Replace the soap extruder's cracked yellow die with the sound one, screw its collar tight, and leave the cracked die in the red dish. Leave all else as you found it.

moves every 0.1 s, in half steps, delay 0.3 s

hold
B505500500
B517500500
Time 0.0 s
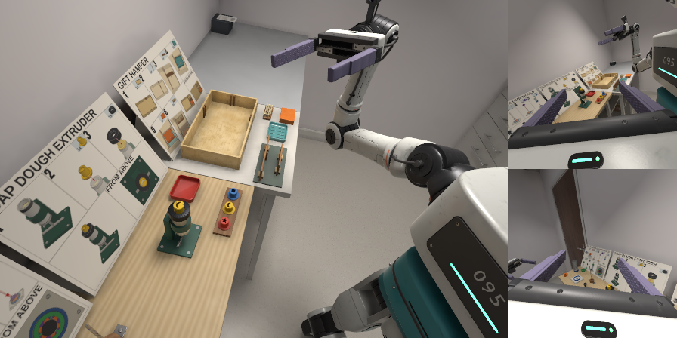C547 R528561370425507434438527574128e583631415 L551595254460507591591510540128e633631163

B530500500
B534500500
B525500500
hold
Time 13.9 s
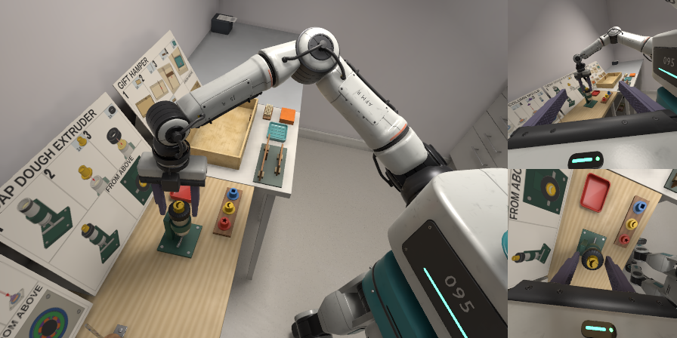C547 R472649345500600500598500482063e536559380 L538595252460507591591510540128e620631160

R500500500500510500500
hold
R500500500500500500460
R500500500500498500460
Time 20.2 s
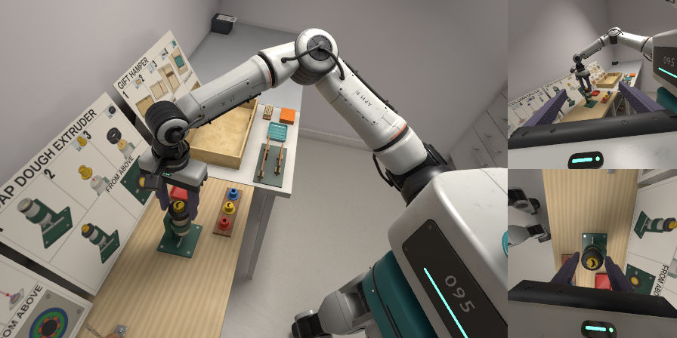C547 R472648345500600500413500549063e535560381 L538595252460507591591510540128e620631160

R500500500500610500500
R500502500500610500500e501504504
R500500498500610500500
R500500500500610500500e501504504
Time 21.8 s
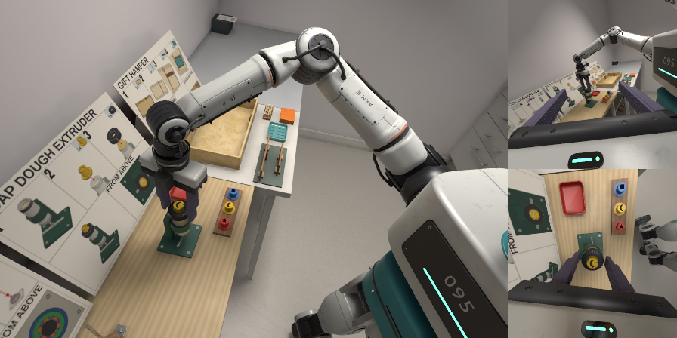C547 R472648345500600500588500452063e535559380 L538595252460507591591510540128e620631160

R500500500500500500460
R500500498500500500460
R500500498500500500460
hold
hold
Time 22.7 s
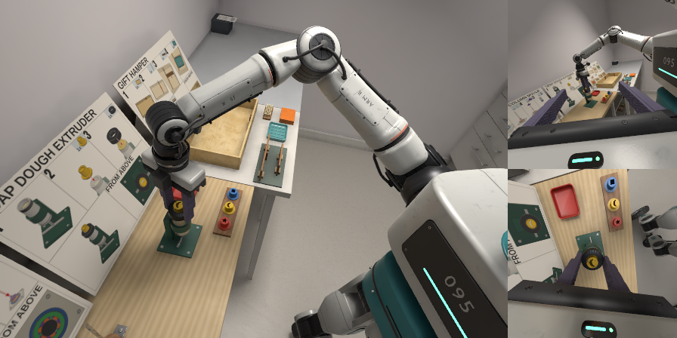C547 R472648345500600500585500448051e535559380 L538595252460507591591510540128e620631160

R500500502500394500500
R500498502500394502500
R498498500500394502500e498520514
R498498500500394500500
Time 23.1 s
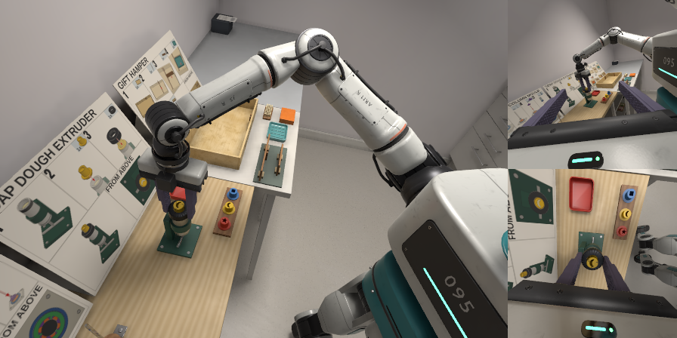C547 R472648345500600500600500497051e535562383 L538595252460507591591510540128e620631160

R498498500500394502500
R498498500500394502500
R498498500500394500500e497516509
R498498500500394500500
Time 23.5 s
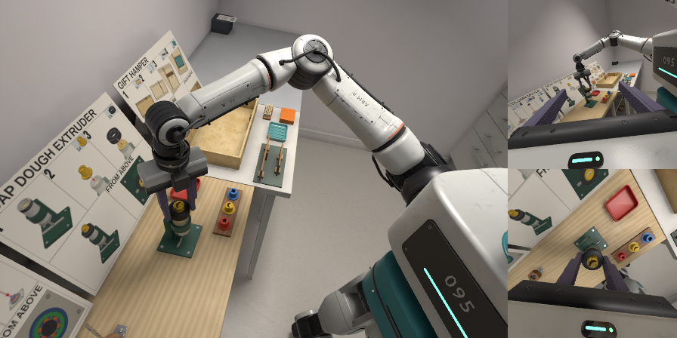C547 R473648345500600500572500570051e535566385 L538595252460507591591510540128e620631160

R498498500500394500500
R498498500498394500500
R498498500498394500500
R498498498500394500500
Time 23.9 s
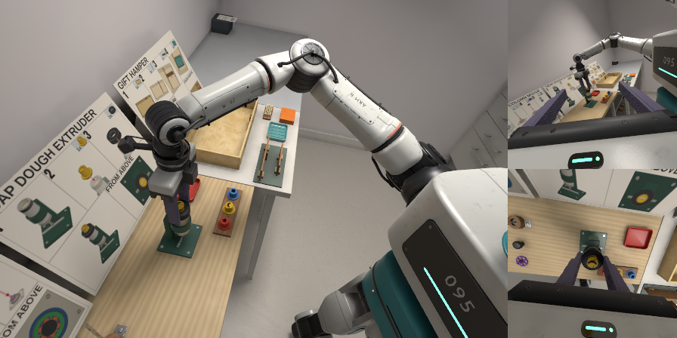C547 R473648345500600500500500600051e534568386 L538595252460507591591510540128e620631160

R498498498500394500500
R498498498498394500500
R498498498498394500500e502496500
R498498498498394500500
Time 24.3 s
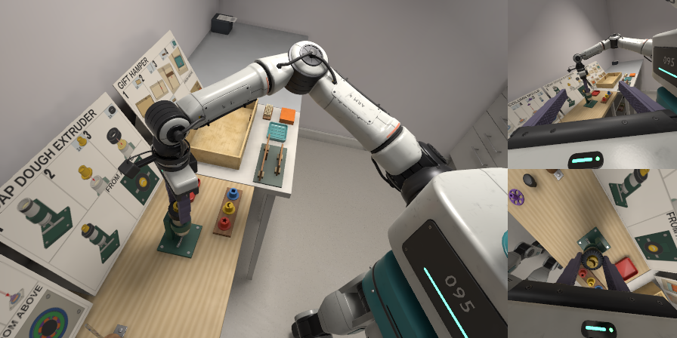C547 R473648345501600501428500570051e534570387 L538595252460507591591510540128e620631160

R498498498500394500500
R500498498500394500500
R500498498500394500500e502494498
R500498498500394500500
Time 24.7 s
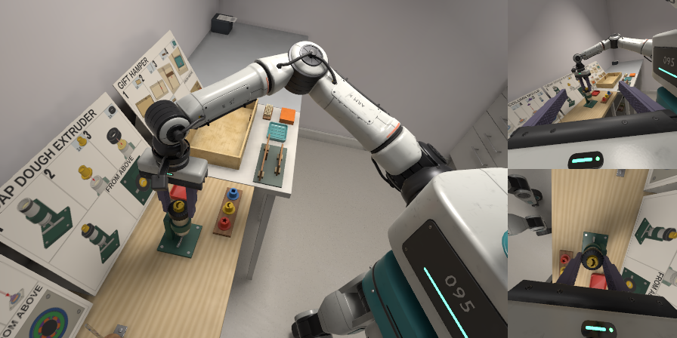C547 R472648345500600500400500498051e534570387 L538595252460507591591510540128e620631160

R500498498500394500500
R500498498500394500500
R500498498500394500500e502496500
R500498500500394500500
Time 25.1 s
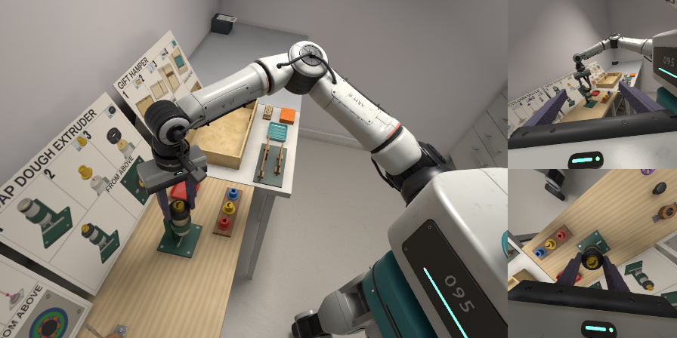C547 R472648345500600500432500427051e534570387 L538595252460507591591510540128e620631160

R500498500500394500500
R500498500500418500500
R500498500500460500500
hold
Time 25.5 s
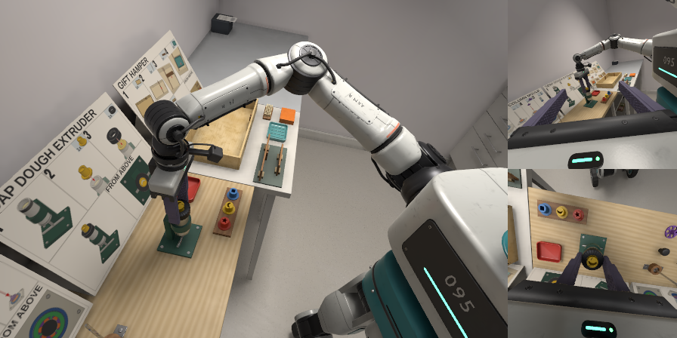C547 R472648345500600500505500400051e534570387 L538595252460507591591510540128e620631160

hold
R500498500500500500513
hold
hold
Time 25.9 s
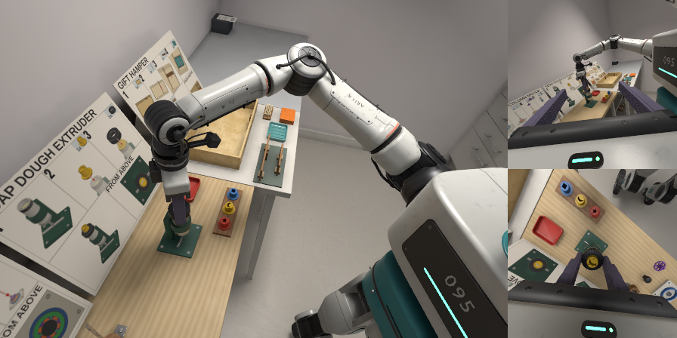C547 R472648345500600500532500405051e534570387 L538595252460507591591510540128e620631160

hold
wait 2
R500502500500508500500
R500502500500546500500
R502500500500586500500e502496500
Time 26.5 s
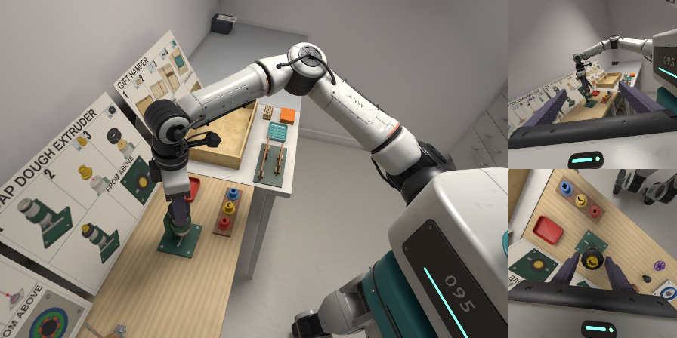C547 R472647345500600500532500405064e534570387 L538595252460507591591510540128e620631160

R502500500500606500500
R500500502500608500500
R500500500500608500500
R500500500498610500500
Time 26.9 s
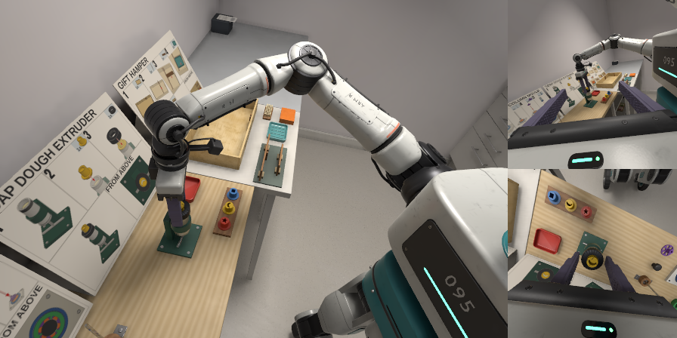C547 R472647345500600500489500401064e534569387 L538595252460507591591510540128e620631160

R500500500498610500500e501490496
R500500500500608500500
R500500500500608500500
R500500500500610500500
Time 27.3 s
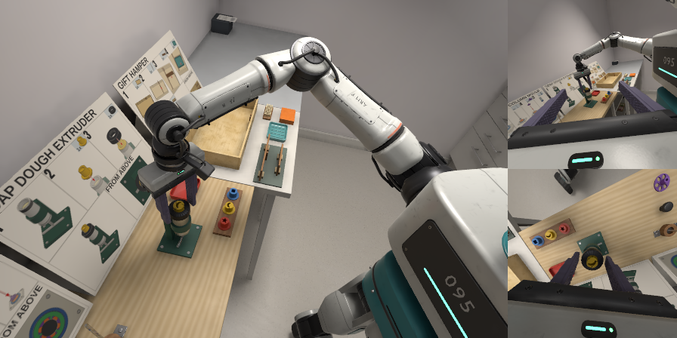C547 R472648345500600500420500441064e535566385 L538595252460507591591510540128e620631160

R500500500500610500500e501490492
R500498500500608500500
R500500500498608500500
R500500498498610500500
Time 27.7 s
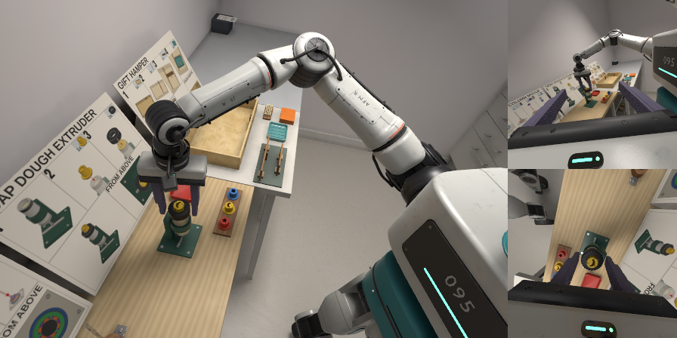C547 R472648345500600501402500519064e535562383 L538595252460507591591510540128e620631160

R500500500500610500500e501494496
R500500500500608500500
R500500502500608500500e501504504
R500498500500608500500
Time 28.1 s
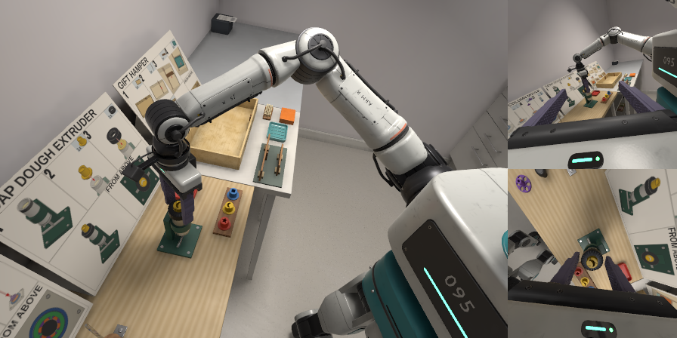C547 R472648345500600500447500585064e535560381 L538595252460507591591510540128e620631160

R500502500500610498500e498504502
R500500498500610500500e498502502
R500502502500608500500e499504504
R500500500500608500500e500500500
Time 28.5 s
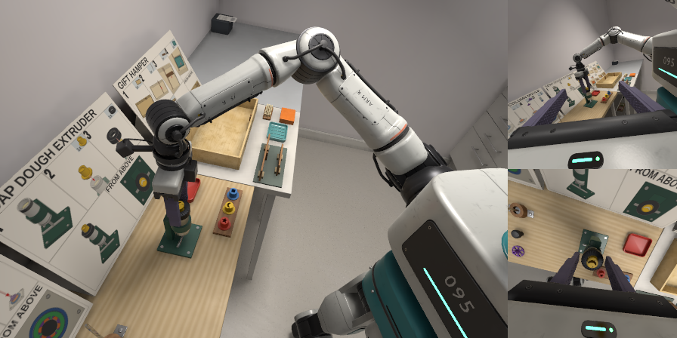C547 R472647345500600500525500597064e535560381 L538595252460507591591510540128e620631160

R500500500500610500500e500500498
R500500500500610500500e500498498
R500500500500608498500e500500500
R500498500500604498500e500500500
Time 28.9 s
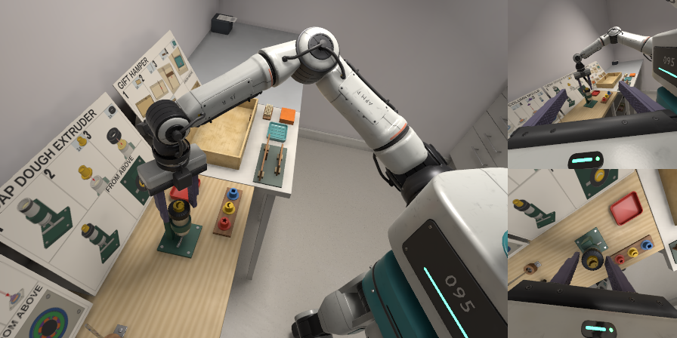C547 R472648345500600500588500547064e535560381 L538595252460507591591510540128e620631160

R500500500500586500500
R500500500500562500500
R500500500500532500500
R500500500500510500500
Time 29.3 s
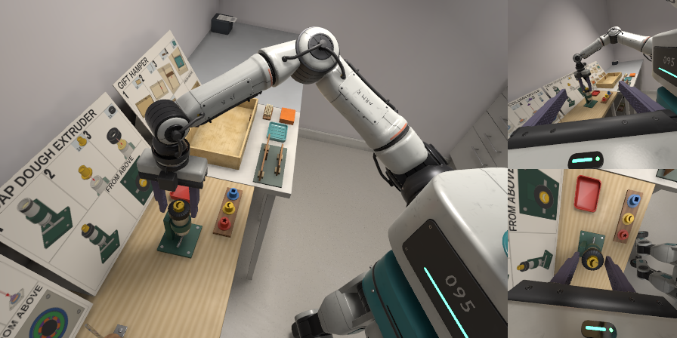C547 R472647345500600500596500471064e535559381 L538595252460507591591510540128e620631160

hold
R500500500500500500460
R500500500500500500460
R500500500500500500460
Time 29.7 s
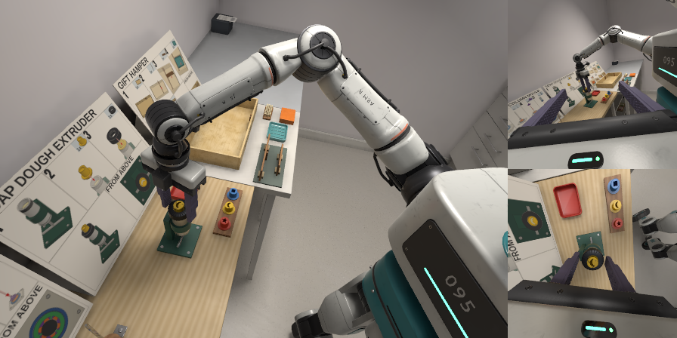C547 R472648345500600500587500451064e536558380 L538595252460507591591510540128e620631160

hold
R500500500500498500460
R500500500500500500490
R500500500500494500490
R500500500500458500490
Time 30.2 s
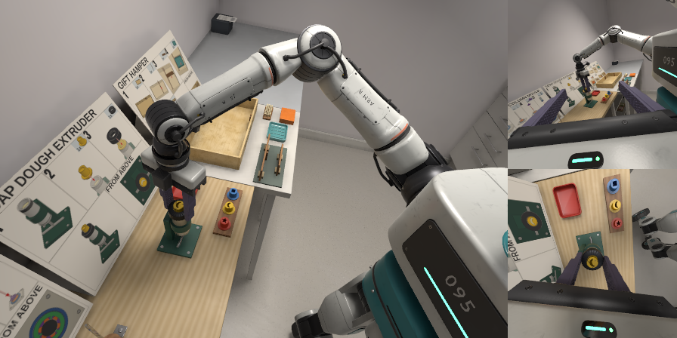C547 R472648345500600500588500452051e536558380 L538595252460507591591510540128e620631160

R500500500500420500500e498518514
R500500500500402500500
R500500500500400500500
R500500500500400500500e498518513
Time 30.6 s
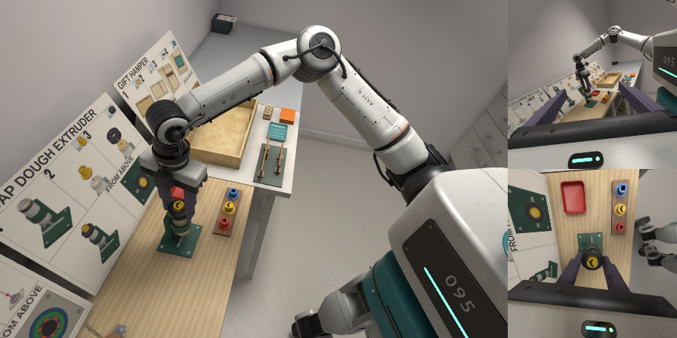C547 R472648345500600500598500480051e535560382 L538595252460507591591510540128e620631160

R498500500500398500500
R498500500500398500500
R498500500500400502500
R498500500500400502500e498516513
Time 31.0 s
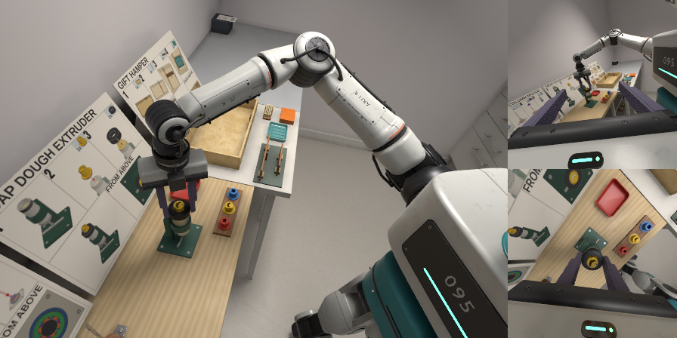C547 R472647345500600500585500553050e535564384 L538595252460507591591510540128e620631160

R498500500500400500500
R498500500500400500500
R498500500500398500500
R498500500500398500500e499516508
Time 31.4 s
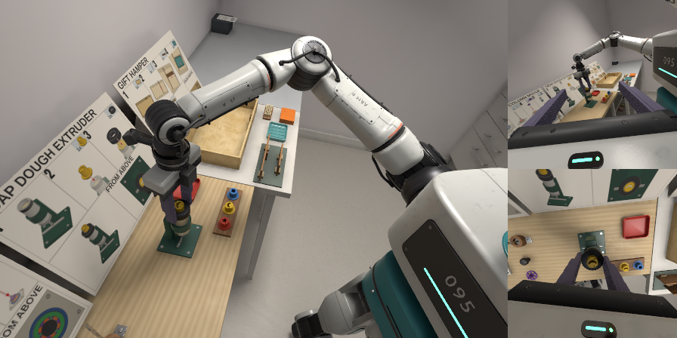C547 R472647345500600500525500597050e534567386 L538595252460507591591510540128e620631160

R498500500500400500500
R498500500500400500500
R498500500498400500500e502496500
R498498500498400500500
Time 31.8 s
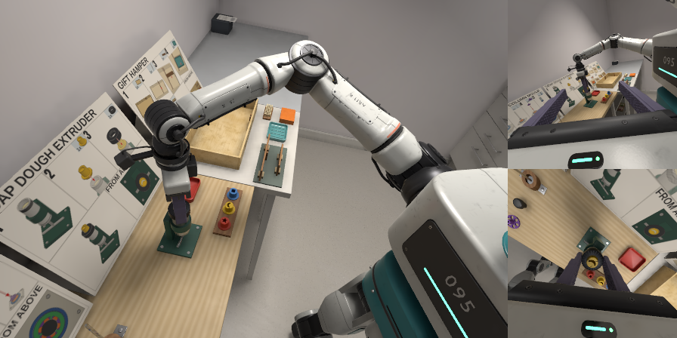C547 R472647345500600500451500587050e534569387 L538595252460507591591510540128e620631160

R498496500500398500500
R500496500500398500500
R500496500500406502500e502496502
R500498500500442500500
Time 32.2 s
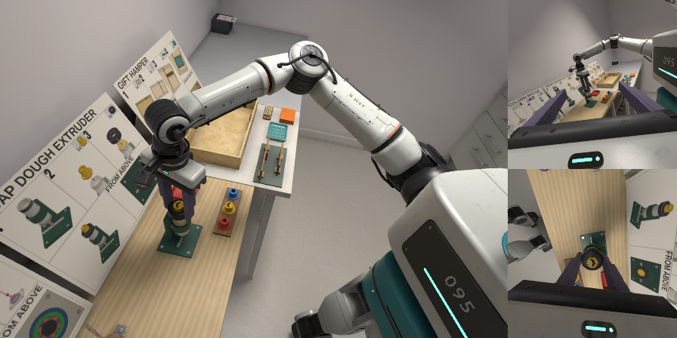C547 R472647345501600500405501530050e534569387 L538595252460507591591510540128e620631160

R500498498500480500500
hold
R500500500
R500496500500500500500
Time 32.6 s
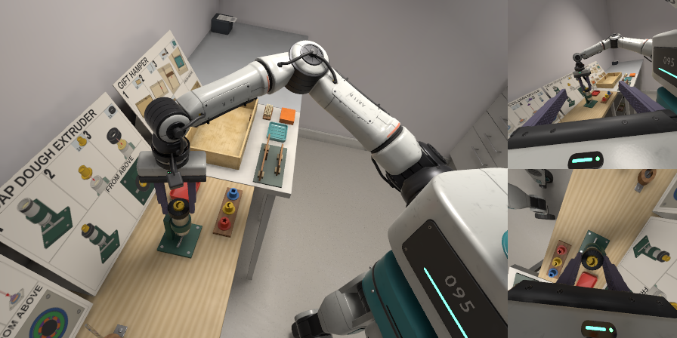C547 R472647345500600500401500485050e534569387 L538595252460507591591510540128e620631160

R500476500
R502456500500502500500
R509448492500514500500
R516450485500526500500
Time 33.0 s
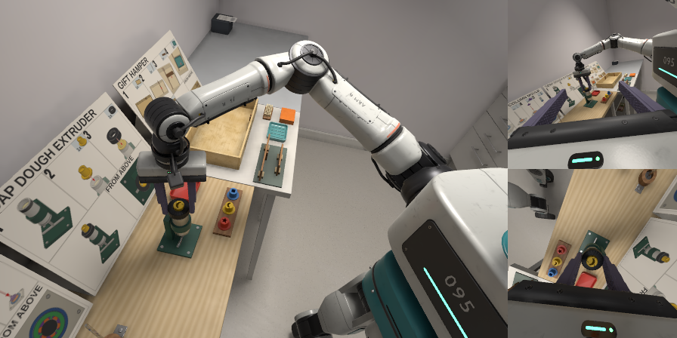C547 R472645345500600500401500485050e534568387 L538595252460507591591510540128e620631160

R526462475500534500500
R537474467500536498500
R542490460500538498500
R543502458500538500500
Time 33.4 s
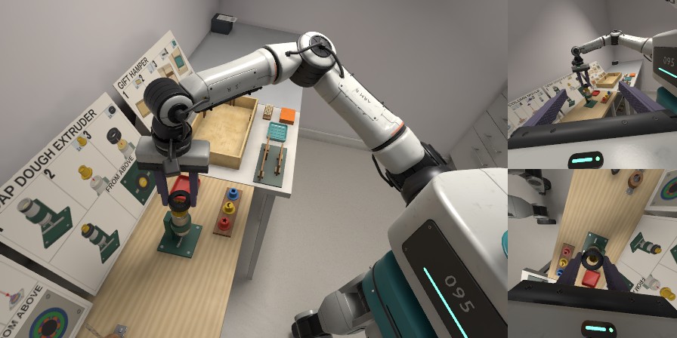C547 R475634342499600500400499502050e537563386 L538595252460507591591510540128e620631160

R542518460500538500500e504494499
R539528465500538498500
R533538470498540498500
R528544473498540500500
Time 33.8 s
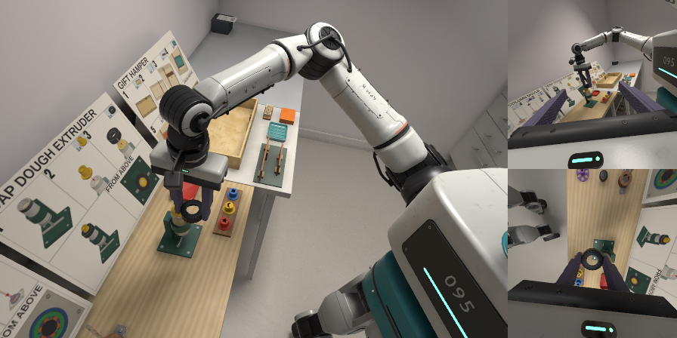C547 R485635333499600501405499530050e539559386 L538595252460507591591510540128e620631160

R524550475500538500500
R521552480500538500500
R518556485498538500500
R514558487498538500500e487514494
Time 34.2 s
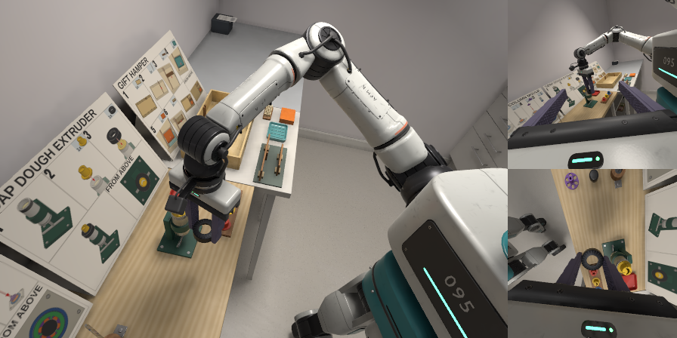C547 R491644327500600500418500557050e538559384 L538595252460507591591510540128e620631160

R510558490500540500500
R508558490500540500500
R507558493500538500500
R505560495498538500500
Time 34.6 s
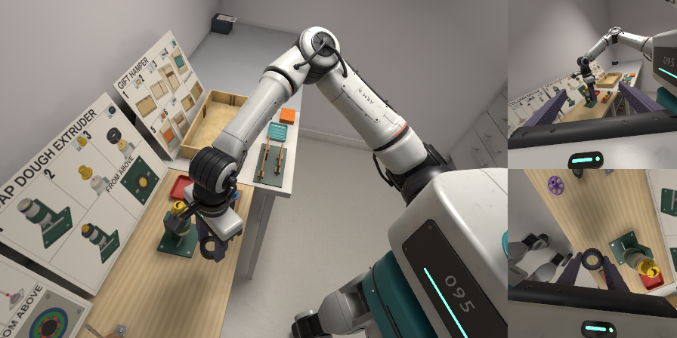C547 R494657324500600500438500578050e535561381 L538595252460507591591510540128e620631160

R504560497500538500500
R502560498500536500500
R500556498500528500500e484524489
R500550500500518500500e485528496
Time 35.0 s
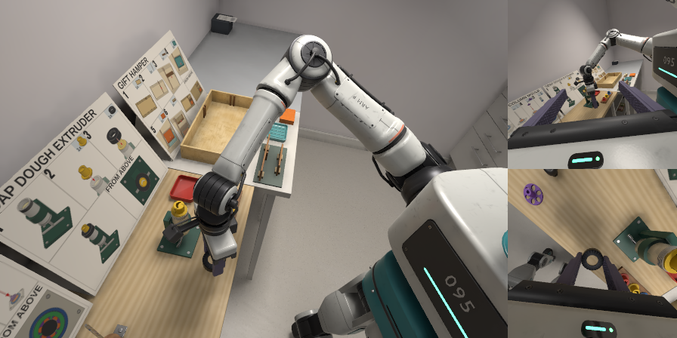C547 R496670323501600500463500593050e531564377 L538595252460507591591510540128e620631160

R500532500498508502500e492520499
R500516500498502502520e496510501
R500506500500500500500e498506500
hold
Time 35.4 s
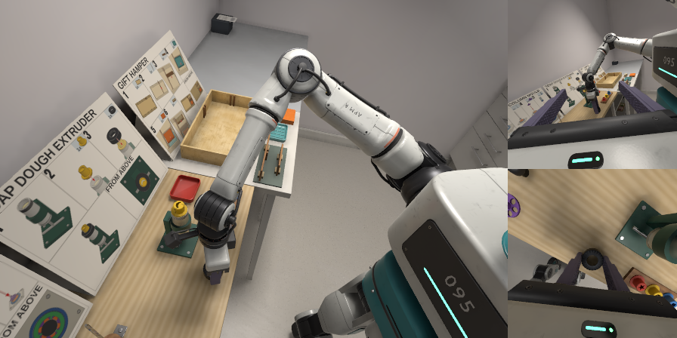C547 R496680323500600500478500597050e528569375 L538595252460507591591510540128e620631160

hold
hold
hold
hold
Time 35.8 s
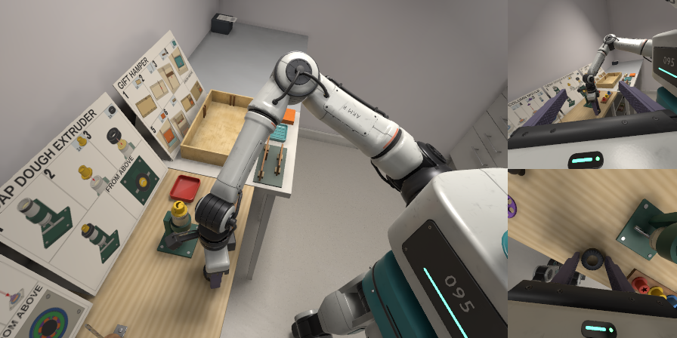C547 R496681323500600500478500597070e528569375 L538595252460507591591510540128e620631160

hold
R500476500500500502478
R500452500499502504500
R494434503499506516500e529462527
R489428508499510527500e538466542
R486424513498512533500e544464543
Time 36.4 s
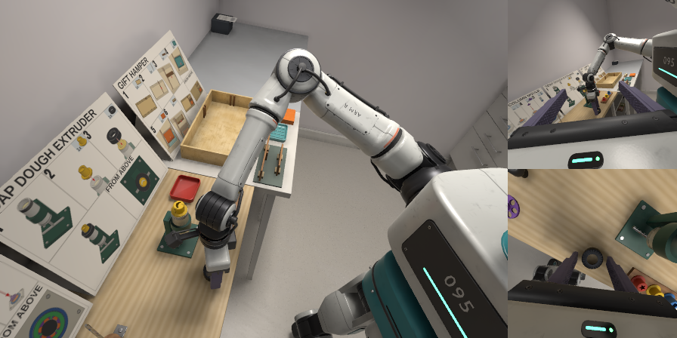C547 R496676323498600500478500598070e530566377 L538595252460507591591510540128e620631160

R483426519498512535500e547462538
R478428526498512533500e548472542
R475430533498514533500e545494551
R472432537498514535500e544504553
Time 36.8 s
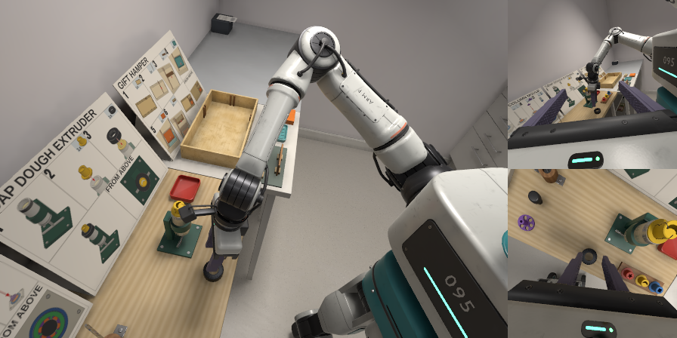C547 R493660326475597499487498599048e539558386 L538595252460507591591510540128e620631160

R469436542498512535500
R464442549498512533500
R460452552498512533500
R451472547500512533500
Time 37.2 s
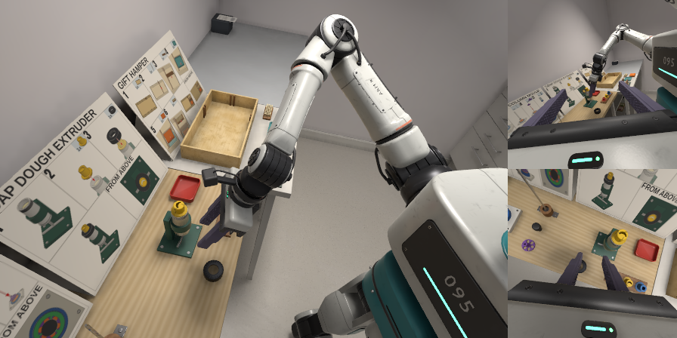C547 R487645334451587500497498600048e549558397 L538595252460507591591510540128e620631160

R446494540499512531500
R449518523499508518500
R459530509
R474524502
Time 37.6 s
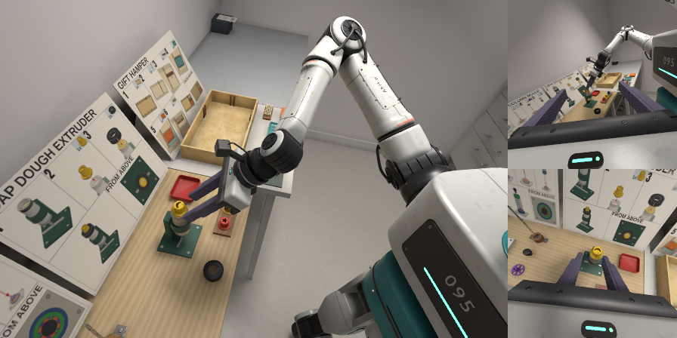C547 R476638344432573504506500600048e554562404 L538595252460507591591510540128e620631160

R488512502
R496504501
hold
hold
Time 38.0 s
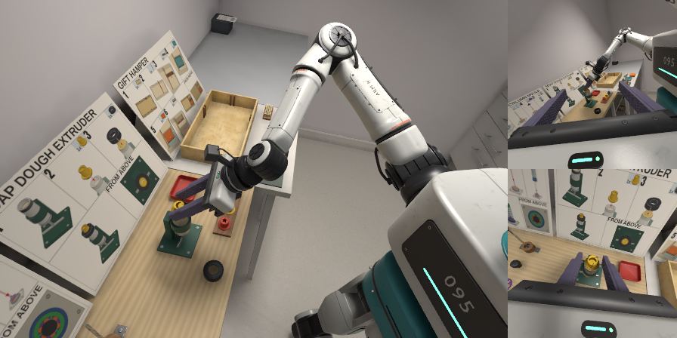C547 R470643345430571505507500600048e551564402 L538595252460507591591510540128e620631160

R500500500500500500460
R500500500500500500460
R500500500500500500460
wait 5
R500500500500500500475
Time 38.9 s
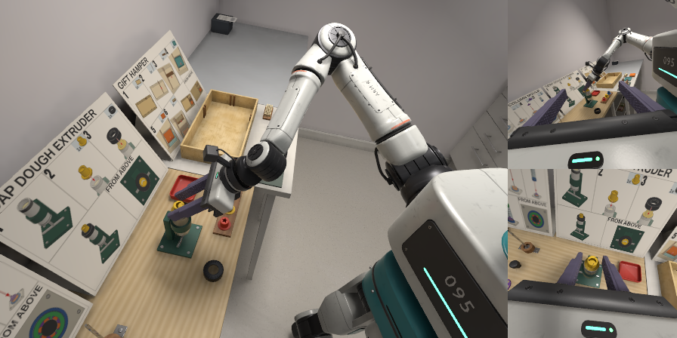C547 R470643345430571505507500600047e550564402 L538595252460507591591510540128e620631160

hold
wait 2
R500488500
R500476502
R499472518500504500500
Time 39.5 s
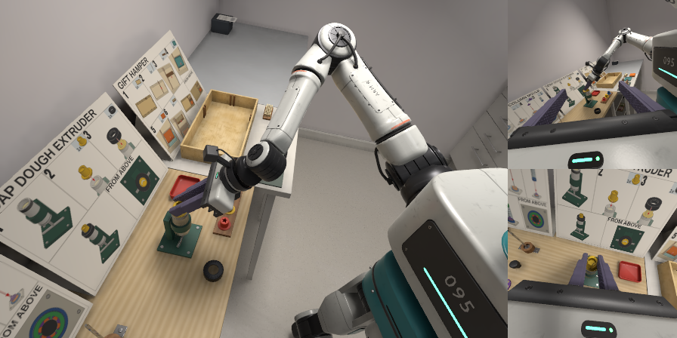C547 R470643345430571505507500600024e550564402 L538595252460507591591510540128e620631160

R495476541500506500500
R492492568500508500500
R489510589500512500500
R488530595500512502500
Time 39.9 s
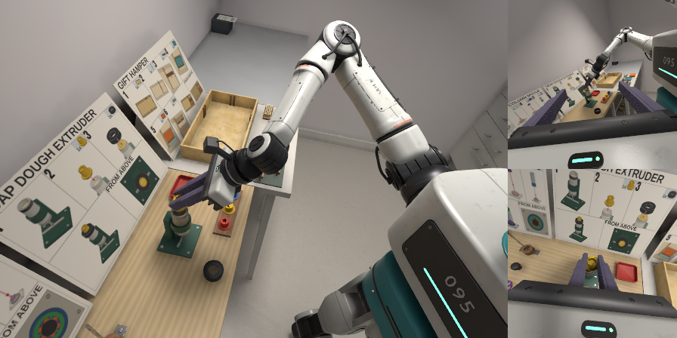C547 R470638349430571506509500600024e554564405 L538595252460507591591510540128e620631160

R489544589502512502500
R490558581502514500500
R491566575500512500500
R491574566500512500500
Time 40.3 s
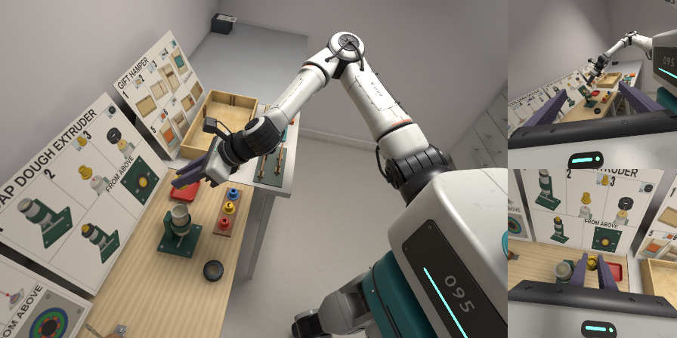C547 R467644369431571512517500598024e562574414 L538595252460507591591510540128e620631160

R494574558500512500500
R495560541502508500500
R498542525500506500500
R500522512
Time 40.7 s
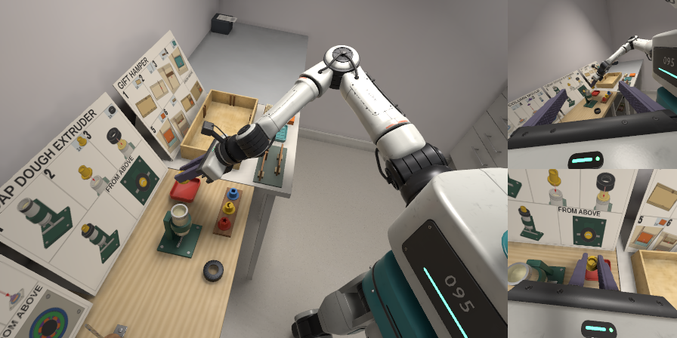C547 R465659384432571518526500596024e563582417 L538595252460507591591510540128e620631160

R501510506500502500500
R501504504
hold
hold
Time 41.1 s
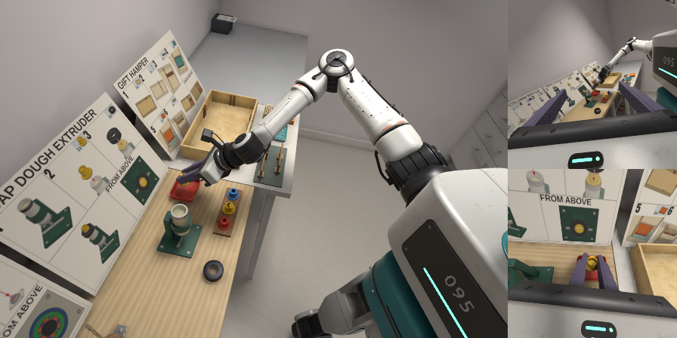C547 R465665387433571520529500596024e562583417 L538595252460507591591510540128e620631160

hold
R498520502
R499540504
R499546504
R500540502
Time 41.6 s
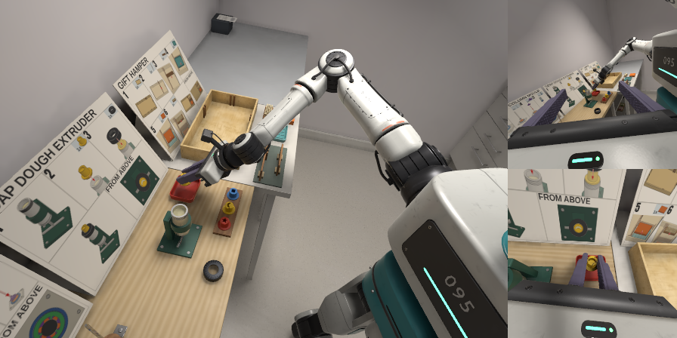C547 R465667388433571521530500596024e561583416 L538595252460507591591510540128e620631160

R500526500
R500512500500500500515
R500504500
hold
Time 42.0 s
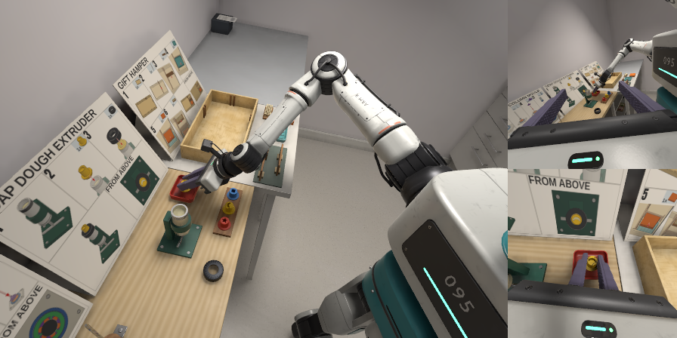C547 R465675388433571521529500596024e558584414 L538595252460507591591510540128e620631160

hold
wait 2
R500476500500498500510
R504452499500494500500
R524444498500486498500e578544541
